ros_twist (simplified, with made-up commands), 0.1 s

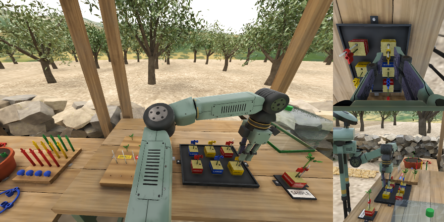R 442 -461 97, 1 2 -100, -92 39 0, 23. Base. Camera 242 -32 478, 83 -32 -46, -35 -94 0

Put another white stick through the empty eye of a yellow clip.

twist: {linear: {x: 0.000, y: 0.000, z: 0.009}, angular: {x: 0.00, y: 0.00, z: 0.00}}
gripper: {position: 0.023}
cmd_vel: {linear: {x: 0.000, y: 0.000}, angular: {z: 0.00}}
